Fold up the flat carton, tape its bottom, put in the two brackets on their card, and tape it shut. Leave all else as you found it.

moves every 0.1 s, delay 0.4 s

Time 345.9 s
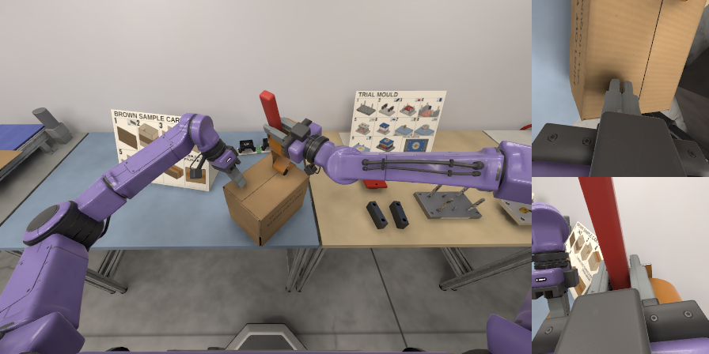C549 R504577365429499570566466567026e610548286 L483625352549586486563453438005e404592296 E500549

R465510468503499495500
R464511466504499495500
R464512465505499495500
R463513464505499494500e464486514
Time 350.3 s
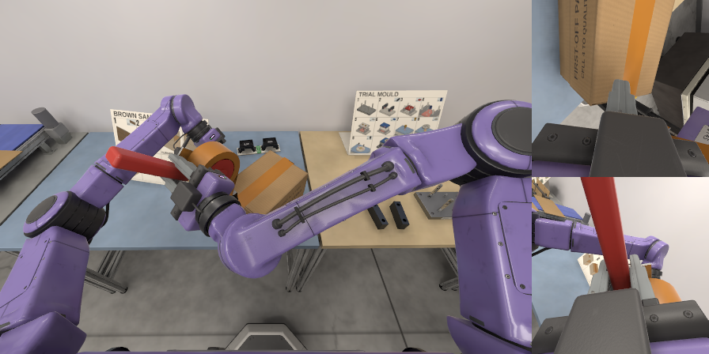C549 R457567316428500570554436555026e573542299 L477613358560576476556438445000e406587298 E500549

hold
R501500501501499499500 L500500499
R508504507505494494500
R516509514509488489500
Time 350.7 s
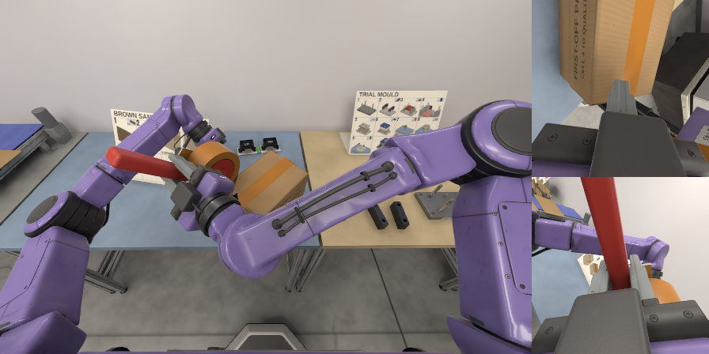C549 R457567316428500570554436555026e573542299 L478613358560576476556438445000e406587298 E500549

R524513519512483486500
R528515521512482485500
R528517521512482484500
R527517520513483482500
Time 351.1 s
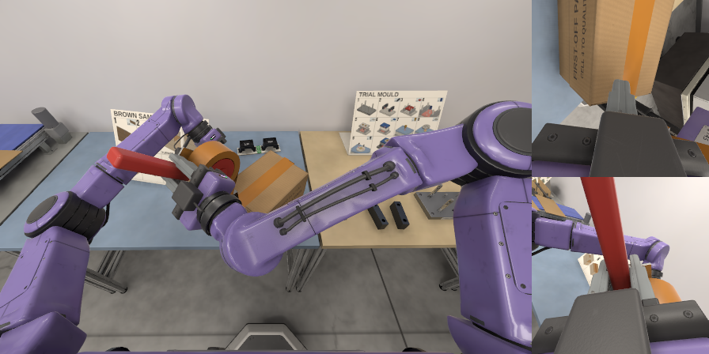C549 R458568318426500567550433555026e580543299 L478613358560576476556438445000e407587298 E500549

R526517520513483481500
R527517520513482480500
R529517521513482478500
R530518522514482477500
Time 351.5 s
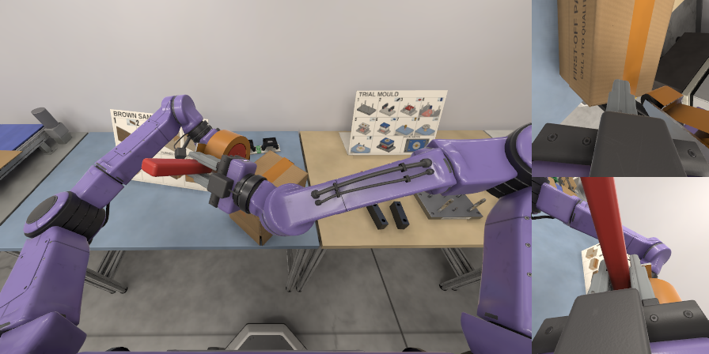C549 R466573325413506550525419553026e596548294 L478614357560576476556438445000e406587298 E500549

R531518522515482474500
R530519521515481472500
R531519521514481469500
R531520521514480467500e481474497
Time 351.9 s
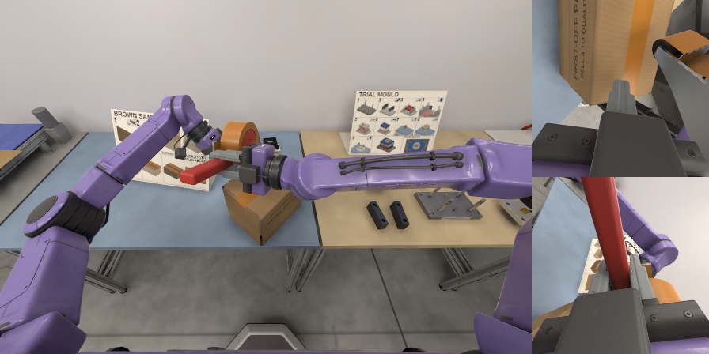C549 R476580332408521532494409542026e605547289 L478614357560576476556438445000e406587298 E500549

R533519522513480465500e474473500
R534519523513480464500e468475503
R535518523511480462500e463477505
R535518523510480461500e457480508
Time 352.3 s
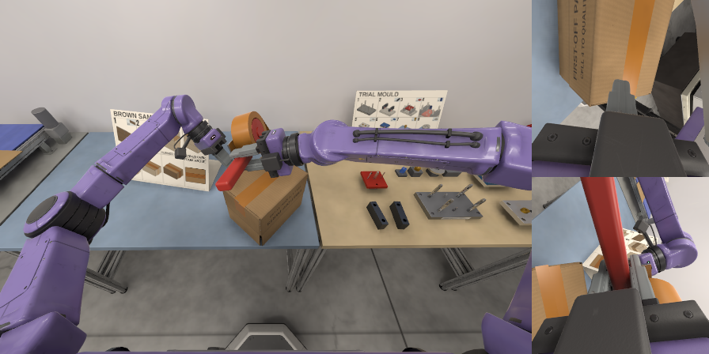C549 R486587339413547516456413521026e602541287 L478614357560576476556438445000e406587298 E500549

R536517523508480460500
R536517523506481459500
R537516524504482459500
R535514523502483461500
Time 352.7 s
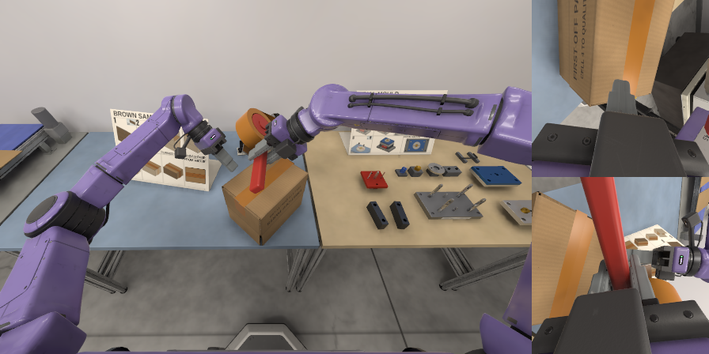C549 R498594347438579505421439496026e590533289 L478613357560576476556438445000e406587298 E500549

R524508516501488473500
R512503508
hold
hold
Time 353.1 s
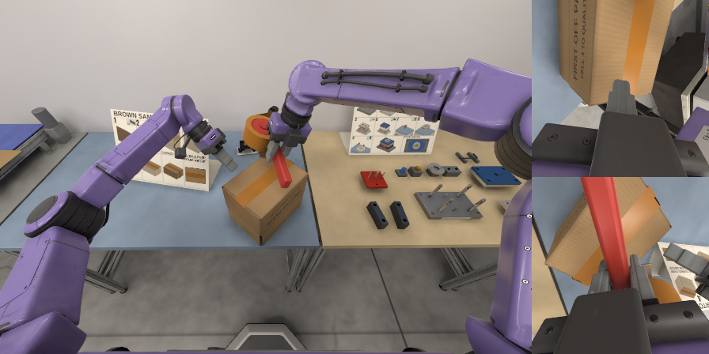C549 R511600355482598500405483473026e572531293 L478613357560576476556438445000e406587298 E500549

R500499498501500500500
hold
hold
B500500503
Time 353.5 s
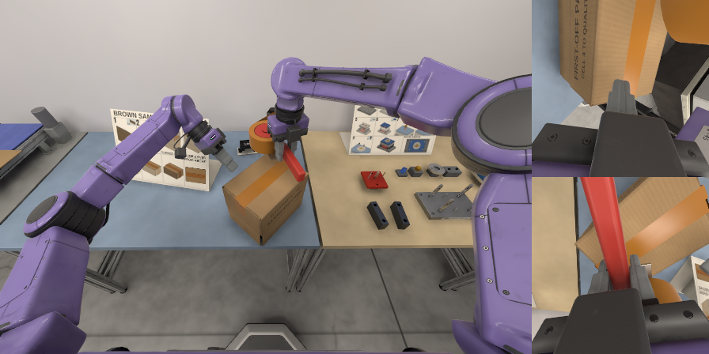C549 R516602359500600499406500465026e568532294 L478613357560576476556438445000e406587298 E500549

B501500511
B502500523
R498498500 B503500536
L497500500 B503500548
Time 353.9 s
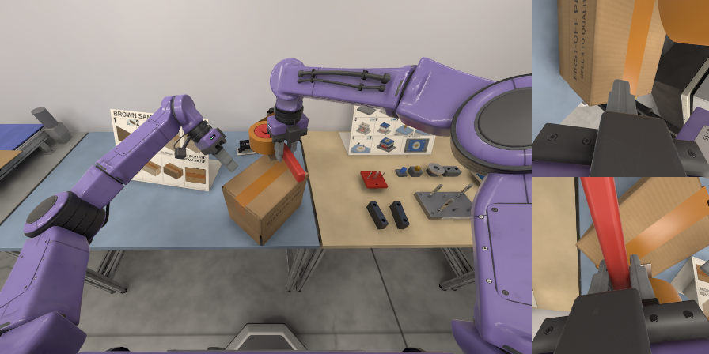C549 R516602358501600500406500466026e567532294 L478613357560576476556438445000e406587298 E500549

R496499500 B504500557
R497499499501499501500 L497499499 B505500565
R498498499 B505500571
L499499498 B505500575
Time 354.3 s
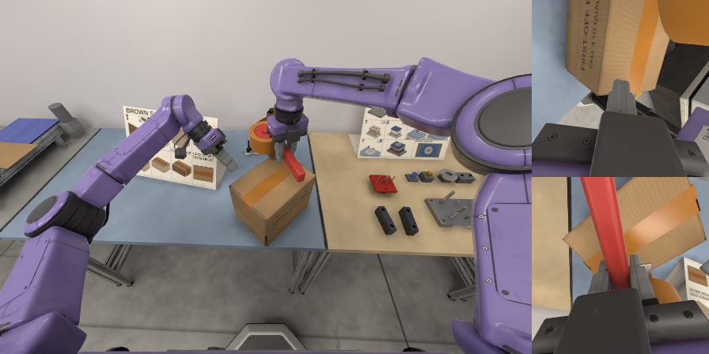C549 R515602358500600500406500466026e565532295 L477613357560577476557438445000e404587296 E500549

B506500576
B506500577
B505500576
B505500572
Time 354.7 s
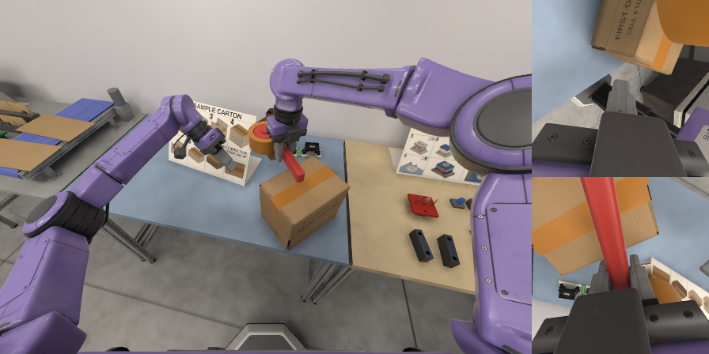C549 R515602358500600499406500465026e565532296 L477613357560576476556438445000e404587295 E500549

R500498499502500501500 B505500565
B504500557
L502500499 B504500548
R502498499501501501500 B503500537
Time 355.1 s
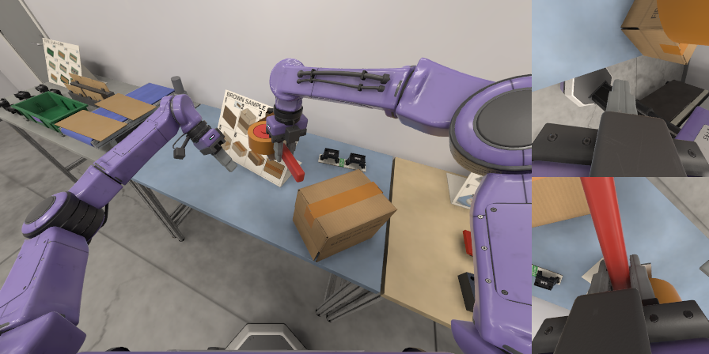C549 R515602358500600499406500465026e565532296 L477613357560576476556438445000e404587295 E500549

L502500500 B502500525
L502499500 B501500512
R503498499 L503499499
L503499499
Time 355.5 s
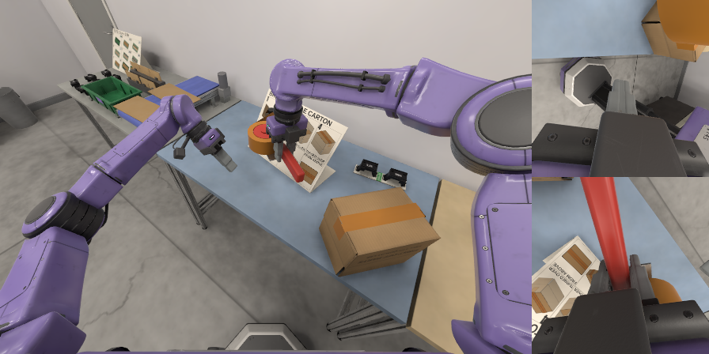C549 R515602358500600500406500465026e567532295 L477613357560576476556438445000e405587297 E500549

hold
hold
hold
hold
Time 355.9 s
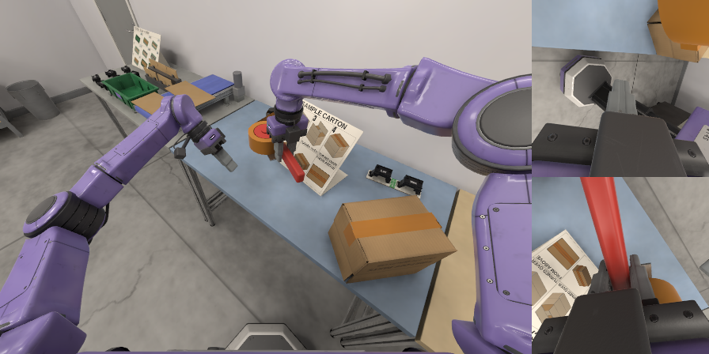C549 R516602358500600500406500465026e568532294 L478613357560576476556438445000e406587298 E500549

hold
hold
R501520499
R502541499
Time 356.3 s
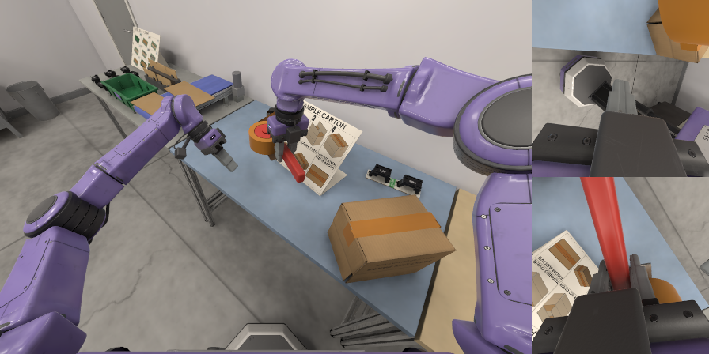C549 R516602358500600500406500465026e568532294 L478613357560576476556438445000e406587298 E500549

R503558498
R503562499
R502563499
R502563498
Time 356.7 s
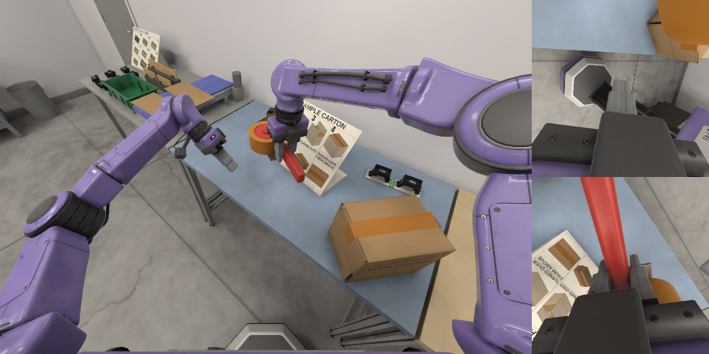C549 R516606358500600500406500465026e568534295 L478613358560576476556438445000e406587298 E500549

R502562498501501501500
R503562499
R502562499
R502562499501500500500
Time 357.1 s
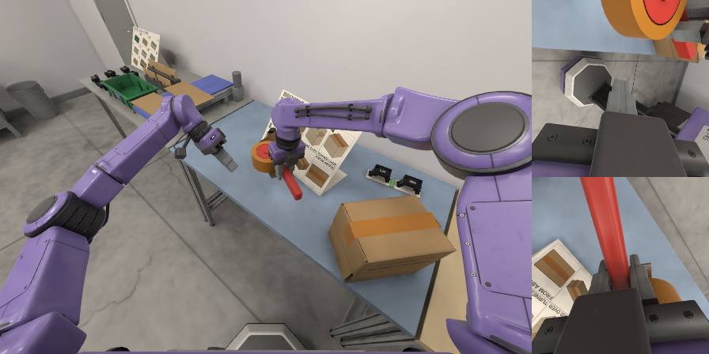C549 R517627358500600500406500466026e567542300 L478613357560576476556438445000e406587298 E500549

R501563499
R501560499
R500546499
R501531500501500500534
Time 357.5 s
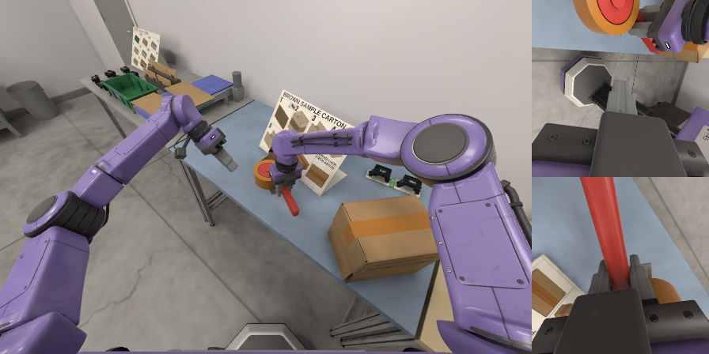C549 R518650358500600499406499467026e565553304 L478613357560576476556438445000e406587298 E500549

R500515500
hold
hold
hold
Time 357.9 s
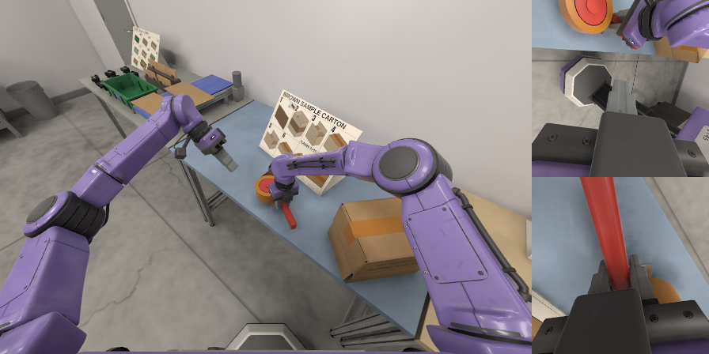C549 R518669357500600499406500466027e561564307 L478613357560576476556438445000e406587298 E500549

hold
R501494500 L499491503521511503510
R500486500 L498480505542523505509
R500477500 L498471507556531508500
